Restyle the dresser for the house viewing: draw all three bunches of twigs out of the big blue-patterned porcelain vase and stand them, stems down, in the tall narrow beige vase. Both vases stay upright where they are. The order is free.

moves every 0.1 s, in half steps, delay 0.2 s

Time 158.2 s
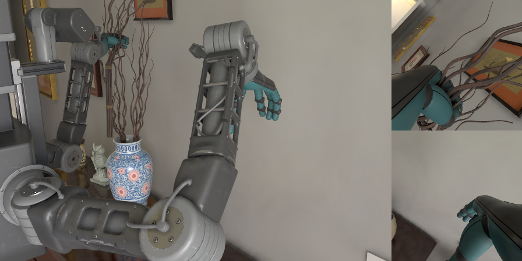C517 R522568489493598519571492570096t515488623i521606624m504606625r487607622e489586401 L431541678584509553551520416000t517454619i520445622m505455620r488448618e381630614

L520514394500504500500e516520479
L526514397501506502500i499513494m501508495r501503499e520516479
L534514399500506500500e527512475
L542516404498508501500e530508476
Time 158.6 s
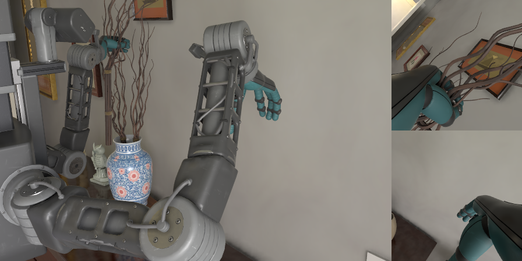C517 R522568489493598519571492570096t515488623i521606624m504606625r487607622e489586401 L434543656585508552549520415000t517455620i521446623m504456621r488449619e385634610

L548516408498510501500t501476488m501509494r500501500e531506473
L555516411499510503500e534506471
L561514414499510503500e532500475
L564516415498512501500e525496483
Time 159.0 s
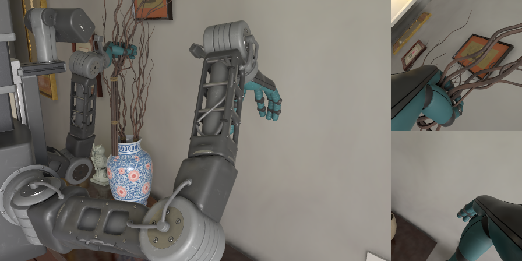C517 R522568489493598519571492570096t515488623i521606624m504606625r487607622e489586401 L444546636588509547545520413000t517455620i521446623m505457621r489449619e391636605

L563514417500512500500t501477488m501509493e523494484
L563516417500512500500e516486495
L565516416498512501500e519482496
L565516421499514503500e517476502
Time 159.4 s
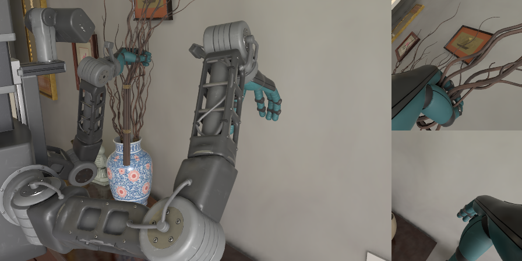C517 R522568489493598519571492570096t515488623i521606624m504606625r487607622e489586401 L457549618591509540537520409000t516455620i521446623m505457620r488449619e397636601

L567516420499516503500t500478489m501510493e523480491
L566516423498516501500e530488476
L571516422498516501500e535496464
L572516424498516501500e535498461
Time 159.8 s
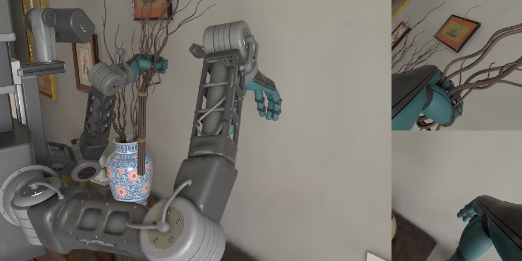C517 R522568489493598519571492570096t515488623i521606624m504606625r487607622e489586401 L471552601595510531528520406000t516455620i521446623m505457620r488449619e401631600

L573514426499518503500m501511492e533498460
L572514429499520503500e529498462
L570514432498518501500e522488478
L559514443500516500500e514480496
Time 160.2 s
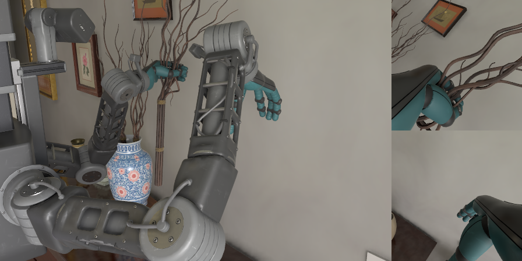C517 R522568489493598519571492570096t515488623i521606624m504606625r487607622e489586401 L487556584598511519517519403000t516455620i521446623m505457620r488449619e408630592

L549510453500514500500t500479490m501511491r500501500e509470508
L535508468498510501500e506472510
L525504479498506501500e504480507
L512502489
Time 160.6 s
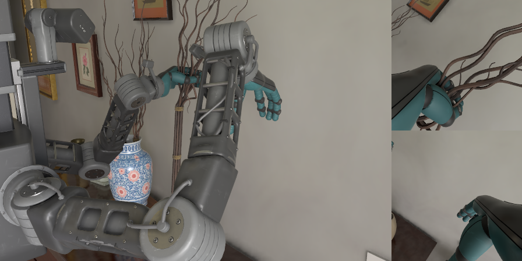C517 R522568489493598519571492570096t515488623i521606624m504606625r487607622e489586401 L499558572599512508506518402000t516455620i521446623m505458619r488449619e412627590

L504500495
Lt499479490m501512491r500502500
hold
L500500500500502500500
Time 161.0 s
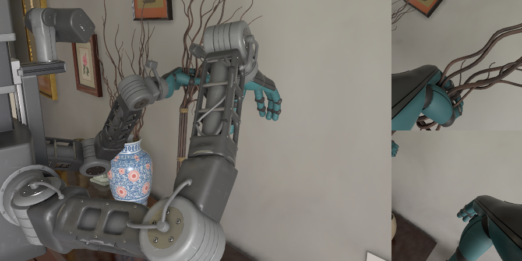C517 R522568489493598519571492570096t515488623i521606624m504606625r487607622e489586401 L501559570599512507505518402000t516455620i521446623m505458619r488449619e413624590

L500500500500506500500e493500511
L500502500500510500500t499479491m501512490r500503499e487496521
L502502499500516500500e480492533
L503504498500522500500e473490541
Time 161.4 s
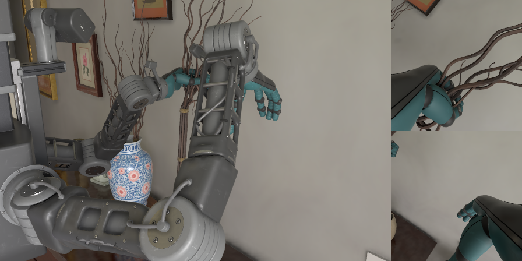C517 R522568489493598519571492570096t515488623i521606624m504606625r487607622e489586401 L501559570599512504502518402000t516455620i521446623m505458619r488449620e412624591

L505506497501530502500e465490548
L506508494499534503500
L506506494498536501500
L505508493498536501500
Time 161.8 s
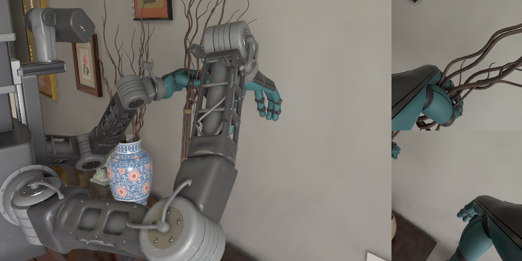C517 R522568489493598519571492570096t515488623i521606624m504606625r487607622e489586401 L502560569598512486484518403000t516456620i521447623m505458618r488450619e407622599

L507508496500536500500
L507506496500534500500
L505506497499528498500
L502502496499524498500
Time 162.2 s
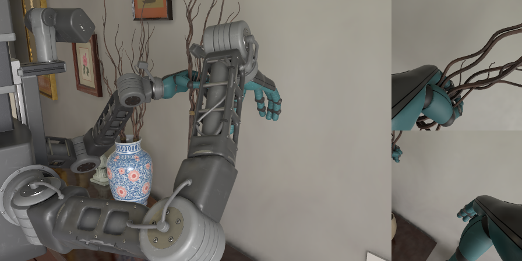C517 R522568489493598519571492570096t515488623i521606624m504606625r487607622e489586401 L504561566592512462460518410000t516456620i521447623m505458618r488450619e401626603

L503504498500518500500
L503502498500512500500
hold
hold
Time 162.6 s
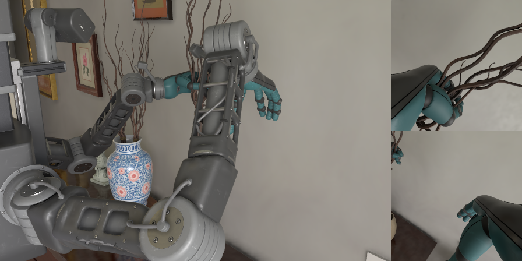C517 R522568489493598519571492570096t515488623i521606624m504606625r487607622e489586401 L504562565585512448447518417000t516456620i521447623m505458618r488450619e397627605

hold
L495512496499500498500
L492526491
L493544492499502498500
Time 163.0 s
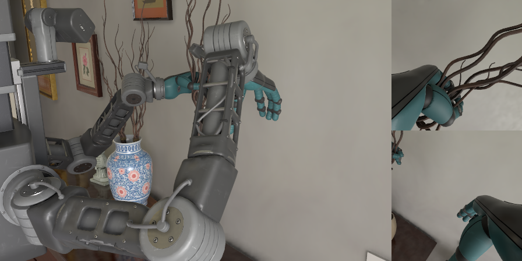C517 R522568489493598519571492570096t515488623i521606624m504606625r487607622e489586401 L504562565584511447446518418000t516456620i521447623m505458618r488450619e397628606

L497554499t499478490r501503499
L498562504
L497564502e468538497
L498568504e466538497
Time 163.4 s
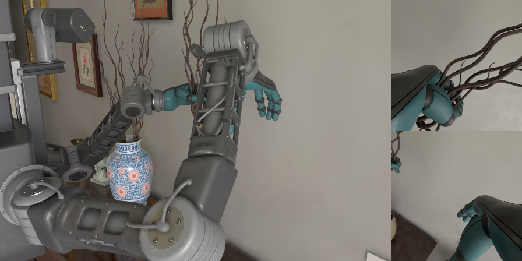C517 R522568489493598519571492570096t515488623i521606624m504606625r487607622e489586401 L503572564584510446445518418000t516456620i521447623m505458618r488450619e393634604

L498572504e464540493
L499576503498500501500e464540490
L498578501e463540489
L494578497e462542485
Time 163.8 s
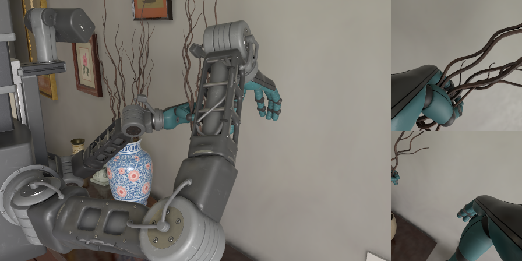C517 R522568489493598519571492570096t515488623i521606624m504606625r487607622e489586401 L503586565584510446445518418000t516456620i521447623m505458618r488450619e386643603

L490576490503500501500e460542482
L487576485504500500500e460542479
L487574485503500498500e459540477
L488570486503500498500
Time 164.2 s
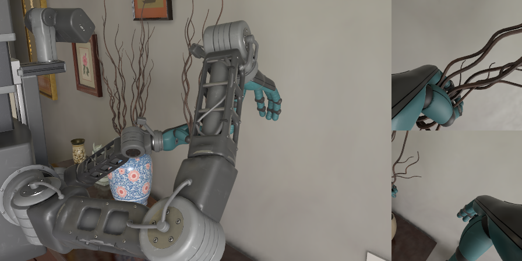C517 R522568489493598519571492570096t515488623i521606624m504606625r487607622e489586401 L501602564584510446445518418000t516456620i521447623m505458618r488450619e378651600

L490564490
L493560492502502499500
L494554494502502499500
L495542496
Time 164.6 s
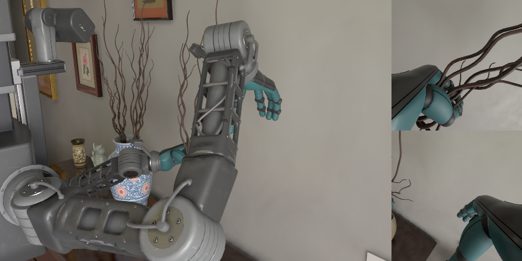C517 R522568489493598519571492570096t515488623i521606624m504606625r487607622e489586401 L499617561584510447446520418000t516456620i521447623m505458618r488450619e370659595

L496534498
L498526501
L499522503e492504498
L501512502e494500501
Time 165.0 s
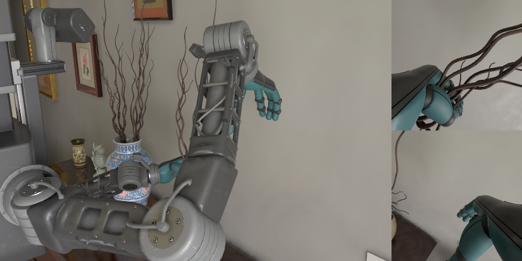C517 R522568489493598519571492570096t515488623i521606624m504606625r487607622e489586401 L498625561584510446445521419000t516456620i521447623m505458618r488450619e365664591

L501512502e497500499
Le496502498
L498510501
Lt499483493i499509496m501509494
Lt499494498i500503499m500503498r500501500
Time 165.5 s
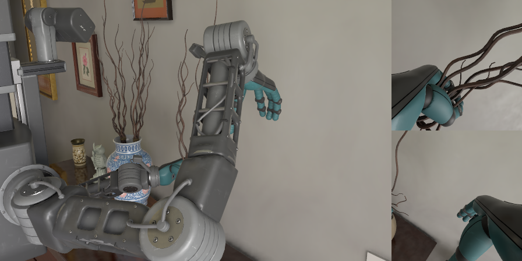C517 R522568489493598519571492570096t515488623i521606624m504606625r487607622e489586400 L499626561584510446445522419000t516456620i521447623m505458618r488451619e364664590

Lt500501500i500499500m500499500r500499500
Lt500503500i500497500m500497500r500497500
Lt499504500i500495500m500496500r500495500
Lt497520502i500479501m499477504r499478502
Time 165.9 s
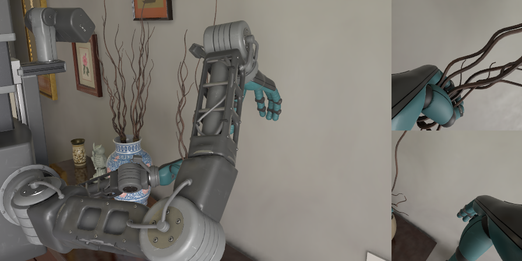C517 R522568489493598519571492570096t515488623i521606624m504606625r487607622e489586400 L498626561584510446445522419000t518458621i521445623m505456619r488449620e364664591

Lt496538502i500464501m499463505r499462501
Lt497551499i499456499m499456505r500460500
Lt499528500i500477500r500476500
Lt500507500i500495501m500484501
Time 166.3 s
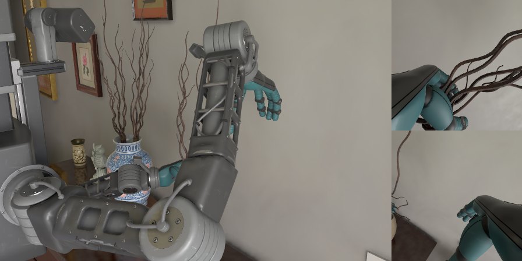C517 R522568489493598519571492570096t515488623i521606624m504606625r487607622e489586401 L498627561584510446445521419049t515486624i521417625m504427624r487420622e364664590

Lm500495500
Lm500498500
hold
Li500501500
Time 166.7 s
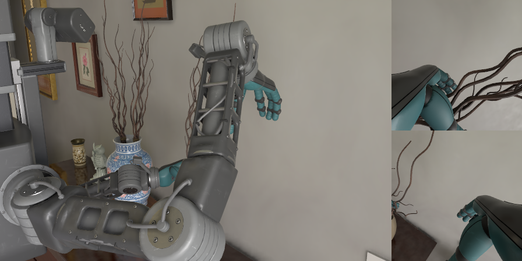C517 R522568489493598519571492570096t515488623i521606624m504606625r487607622e489586401 L498627561584510446445521419084t515503624i521403626m504405625r488404622e364664590

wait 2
L487500505
L470500512
L454500520
L446500522
L441500522
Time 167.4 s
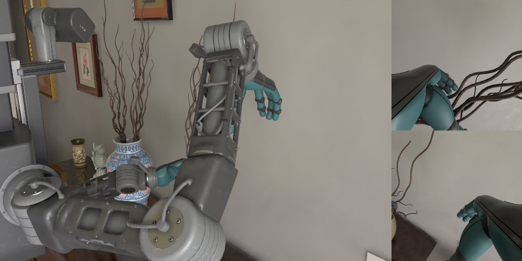C517 R522568489493598519571492570096t515488623i521606624m504606625r487607622e489586400 L496627562584510446445521419083t515502624i521404626m504404625r488404622e361664591

L441500525e435486524
L444498530e435480528
L447496540e436474530
L451494558e435464535
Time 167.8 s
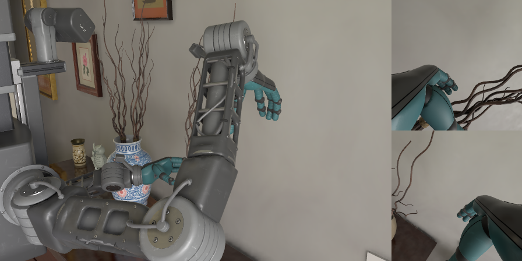C517 R522568489493598519571492570096t515488623i521606624m504606625r487607622e489586401 L484628567584510446446521419083t515502624i521404626m504404625r488404622e348663595

L453492575e432452539
L454492589500496500500e430448535
L449494592499492498500
L444500587497486499500
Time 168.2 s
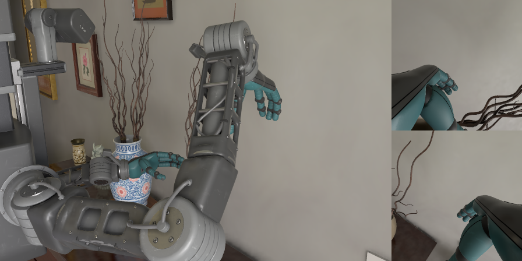C517 R522568489493598519571492570096t515488623i521606624m504606625r487607622e489586401 L473627578584510446445521419083t515502624i521404626m504404625r488404622e334655602

L439506583497480499500
L436512578497472499500
L433516576495466499500e441526437
L433518573495462499500e449532428
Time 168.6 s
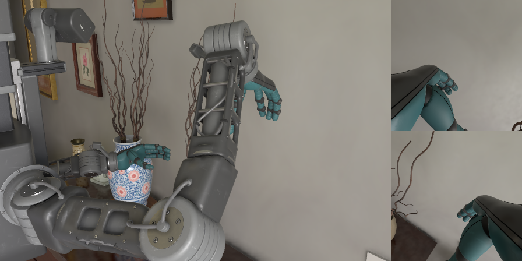C517 R522568489493598519571492570096t515488623i521606624m504606625r487607622e489586401 L461626597588509454453520414083t515502624i521404626m504404625r488404622e319648603

L434518575495460499500e460534422
L434516575496462498500e468534421
L433518576495462499500e478534422
L433518576495460499500e487534425
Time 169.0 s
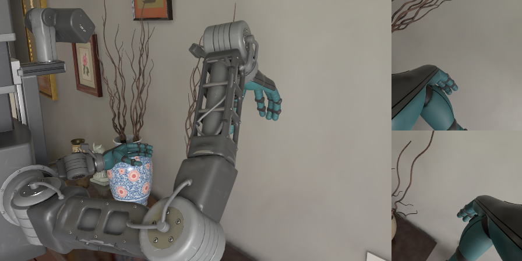C517 R522568489493598519571492570096t515488623i521606624m504606625r487607622e489586401 L447630614597507478477517404083t515502624i521404626m504404625r488404622e308653589

L433518573495460499500e496532429
L436518574496462498500e504530435
L437518575496462498500e511530443
L438514577495462499500
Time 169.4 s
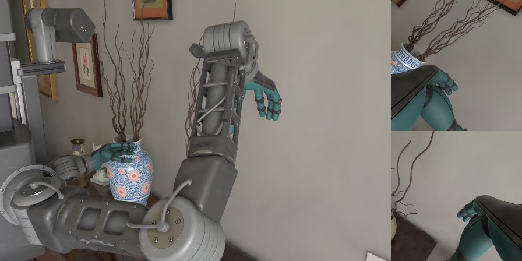C517 R522568489493598519571492570096t515488623i521606624m504606625r487607622e489586401 L433633631600506505504514401083t515502624i521404626m504404625r488404622e304659574

L441510578495462499500
L448502578496462500500e538528483
L455498582496462500500e546526499
L461486585496462498500e553522516
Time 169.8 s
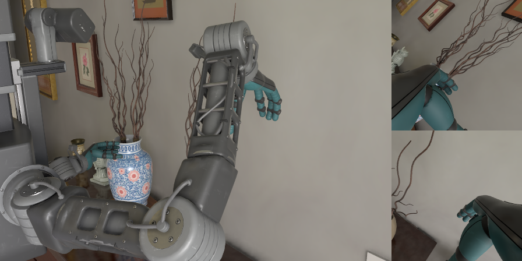C517 R522568489493598519571492570096t515488623i521606624m504606625r487607622e489586401 L419636648595505531530510405083t515502624i521404626m504404625r488404622e308665565

L467480586496460498500e563520529
L473474589496460500500e571516542
L478468591496462500500e578510552
L483462591496464498500e582504559
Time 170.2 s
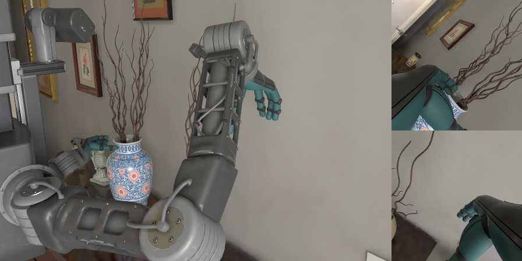C517 R522568489493598519571492570096t515488623i521606624m504606625r487607622e489586401 L410634666583506555555507417083t515502624i521404626m504404625r488404622e318669567

L487462586496464498500e582496562
L488468576496468500500
L490472563497474499500
L492480546498482501500
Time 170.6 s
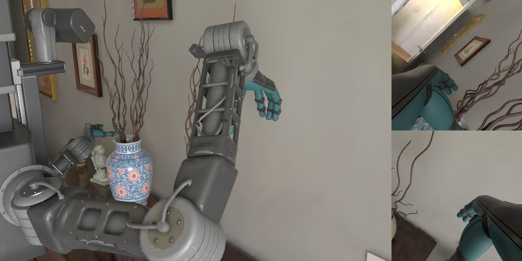C517 R522568489493598519571492570096t515488623i521606624m504606625r487607622e489586401 L405628685566507575575503434083t515502624i521404626m504404625r488404622e334670579

L496486530498488501500
L497494515500492500500
hold
hold
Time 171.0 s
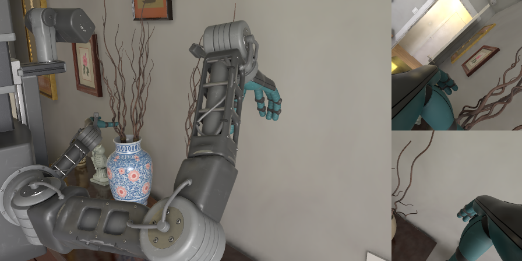C517 R522568489493598519571492570096t515488623i521606624m504606625r487607622e489586401 L403623696555509583584502445083t515502624i521404626m504404625r488404622e344668587

hold
L507500508t500494500i500505500m500506500r500505500
L511500515497500499500t500496501i500501500m500501500
L512498516t501486501i500506501m500504500r500505500
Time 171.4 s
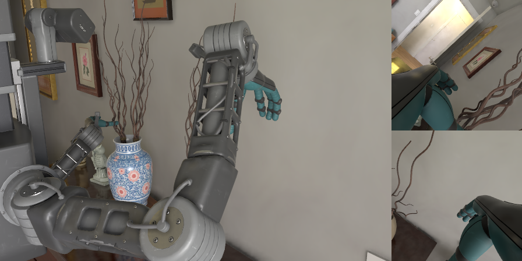C517 R522568489493598519571492570096t515488623i521606624m504606625r487607622e489586401 L403623697553509584584502446083t515502624i521404626m504404625r488404622e345668587

L512500516t500496500i500503500m500505500r500505500e506490515
L512502516t500499499i500502499m500505500r500505500
L512500516t500500499i500500499m500505500
L513500515i500503500
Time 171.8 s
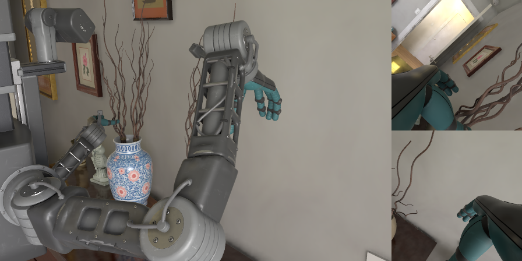C517 R522568489493598519571492570096t515488623i521606624m504606625r487607622e489586401 L405623700553510584584501446067t515492625i521410626m504409625r488410622e347666589

L514500517497502499500t500493500i500505500
L516502523t501480499i500512500m500506499
L517502529t500495500i500502500m500502500
L521504532t500506500m500499500
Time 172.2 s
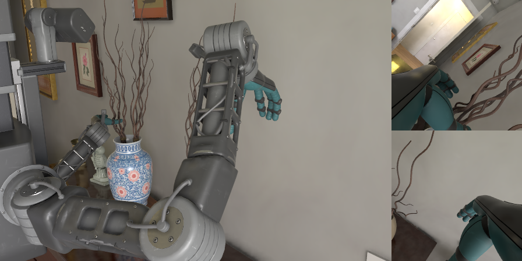C517 R522568489493598519571492570096t515488623i521606624m504606625r487607622e489586401 L408623703554510584584500446063t515491624i521413626m504414625r488413622e350665592

L521504532t499512500
L519504528
L515504522e512488516
L507502512
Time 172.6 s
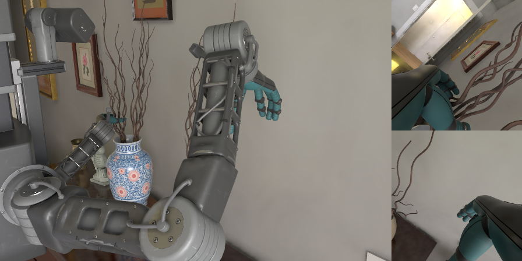C517 R522568489493598519571492570096t515488623i521606624m504606625r487607622e489586401 L412624710554510584584500446059t515489624i521415626m504415625r488414622e355662595

hold
hold
hold
Lt500494500i500505500m500505500r500505500
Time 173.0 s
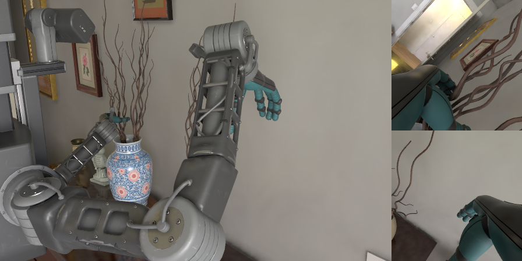C517 R522568489493598519571492570096t515488623i521606624m504606625r487607622e489586401 L414624713554510583584500446062t515492624i521415626m504414625r488414622e356660597

hold
Lt500494500m500505500r500505500
Lt500495500i500505500m500505500r500505500
Lt500496500i500505500m500505500r500505500
Lt500496500i500505500m500505500r500505500
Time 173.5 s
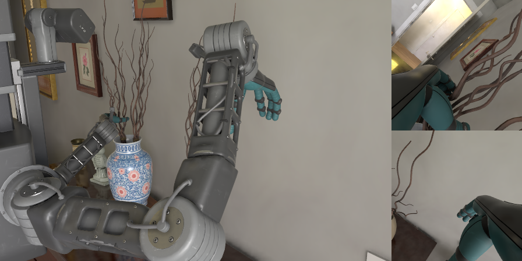C517 R522568489493598519571492570096t515488623i521606624m504606625r487607622e489586401 L414624713554510583584500446052t515487624i521420626m504419625r488418622e356661597

Lt500496500i500505500m500505500r500505500
Li500506500m500505500r500505500
Lt500496500i500506500m500505500r500505500
Lt500496500i500506500m500505500r500505500
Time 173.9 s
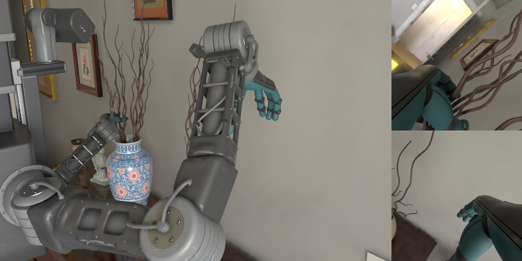C517 R522568489493598519571492570096t515488623i521606624m504606625r487607622e489586401 L414624713554510583584500446041t515482624i521426626m504425625r488424622e356661597

Lt500496500i500506500m500505500r500505500
Lt500496500i500506500m500505500r500505500
Lt500496500i500506500m500505500r500505500
Lt500496500i500506500m500505500r500505500
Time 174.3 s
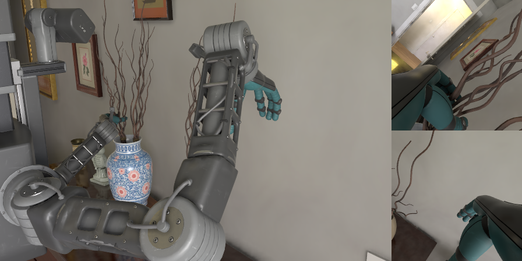C517 R522568489493598519571492570096t515488623i521606624m504606625r487607622e489586401 L414624713554510583584500446030t515477624i521433626m504432625r488431622e356661597

Lt500496500i500506500m500505500r500505500
Lt500496500i500506500m500505500r500506500
Lt500496500i500506500m500505500r500506500
Lt500501500i500501499m500505500r500506500
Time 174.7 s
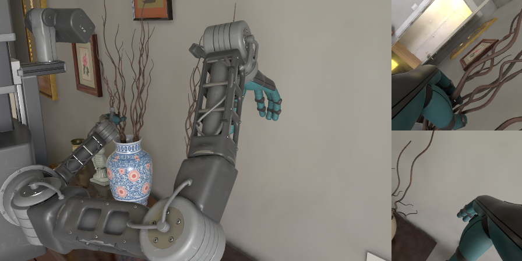C517 R522568489493598519571492570096t515488623i521606624m504606625r487607622e489586401 L414624713554510583584500446019t515473624i521441626m504438625r488437622e356661597

Lt500501500m500505500r500506500
Li500500499m500505500r500506500
Lm500505500
Lt500491498i500503499m500501499
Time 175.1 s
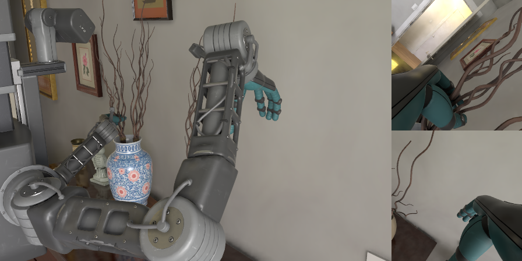C517 R522568489493598519571492570096t515488623i521606624m504606625r487607622e489586401 L414624713554510583584500446014t515472624i521444625m504444625r488444622e356661597

Lt501479494i499510496m500504497
Lt503469488i499516493m500506496
Lt503473489i499514494m501508496r501506497
Lt503478490m501509495r501509496
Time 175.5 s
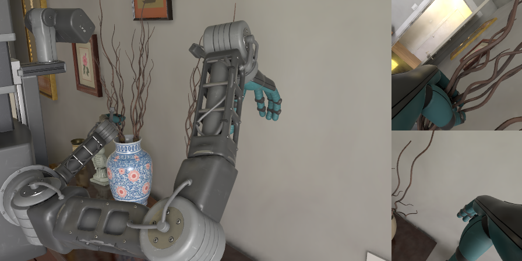C517 R522568489493598519571492570096t515488623i521606624m504606625r487607622e489586401 L414624713554510583584500446003t515465623i521447624m504448624r488448622e356661597

Lt503480491i499513494m501510495
Lt504479491
Li497512495m500507497
hold
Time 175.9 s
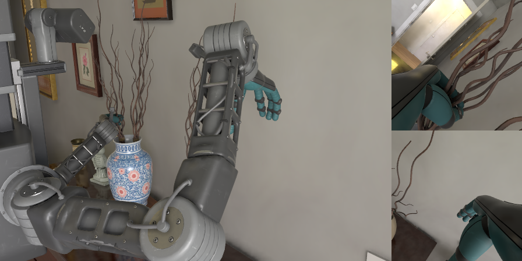C517 R522568489493598519571492570096t515488623i521606624m504606625r487607622e489586401 L414624713554510583584500446000t515461621i523450623m504450623r487449622e356661597

hold
hold
L503502501
hold
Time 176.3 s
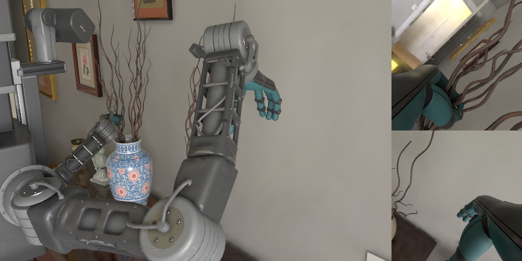C517 R522568489493598519571492570096t515488623i521606624m504606625r487607622e489586401 L414624713554510583584501446000t514462622i520451623m503451623r487450621e356660598

hold
hold
hold
hold
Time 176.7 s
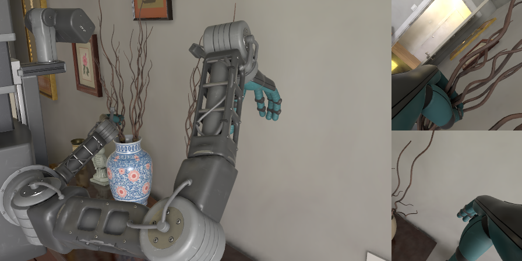C517 R522568489493598519571492570096t515488623i521606624m504606625r487607622e489586401 L414624713554511583584501446000t514462622i519451623m503451623r487450621e356660598

hold
L499486498
L499468498
L500446500502498499500m501505498
L500432500
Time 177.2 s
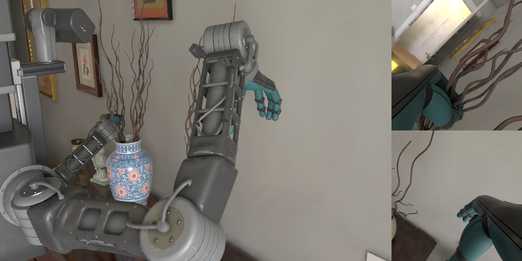C517 R522568489493598519571492570096t515488623i521606624m504606625r487607622e489586401 L414623713554511583584501445000t514462622i519451623m503451623r487450621e356660598

L501424497e511474526
L501422497
L501414497501500502500
L500404496
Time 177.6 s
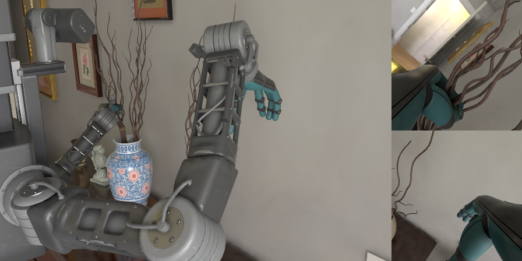C517 R522568488493598519571492570096t515488623i521606624m504606625r487607622e489586401 L414610712554510584584501446000t515462622i519451623m504451623r487451621e359657602

L499394494503500501500e522456534
L499392494e523452535
L499392494503500501500e526448533
L498392492e530444531
